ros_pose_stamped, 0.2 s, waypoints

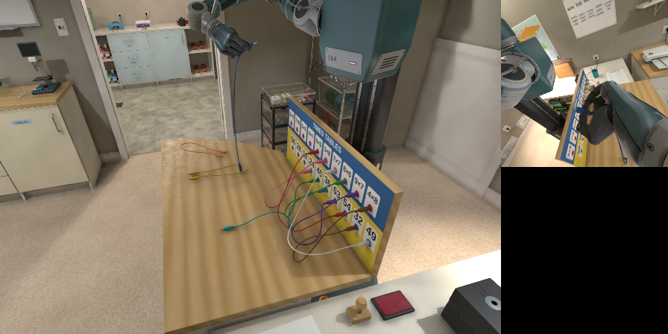R 234 -265 486, -74 39 -55, 47 88 0, 1, tips 18 34 106, 19 55 108, 6 45 62, -10 43 56, -22 42 51. Base. Camera 771 601 689, -43 -72 -55, -85 53 -4
pose: {position: {x: 0.2345, y: -0.2648, z: 0.4862}, orientation: {x: -0.213, y: -0.854, z: -0.114, w: 0.460}}
gripper: {position: 0.0007}
thumb: {thumb_x: 0.0184, thumb_y: 0.0344, thumb_z: 0.1061}
index: {index_x: 0.0195, index_y: 0.0554, index_z: 0.1077}
middle: {middle_x: 0.0065, middle_y: 0.0447, middle_z: 0.0623}
ring: {ring_x: -0.0103, ring_y: 0.0433, ring_z: 0.0559}
little: {little_x: -0.0219, little_y: 0.0418, little_z: 0.0507}
base: {forward: 0.0000, left: 0.0000, turn_left: 0.000}

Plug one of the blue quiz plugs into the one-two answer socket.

pose: {position: {x: 0.2666, y: -0.2544, z: 0.5331}, orientation: {x: -0.208, y: -0.852, z: -0.116, w: 0.466}}
gripper: {position: 0.0006}
thumb: {thumb_x: 0.0191, thumb_y: 0.0433, thumb_z: 0.1011}
index: {index_x: 0.0206, index_y: 0.0469, index_z: 0.1028}
middle: {middle_x: 0.0064, middle_y: 0.0448, middle_z: 0.0631}
ring: {ring_x: -0.0104, ring_y: 0.0436, ring_z: 0.0558}
little: {little_x: -0.0206, little_y: 0.0400, little_z: 0.0522}
base: {forward: 0.0001, left: -0.0001, turn_left: 0.000}
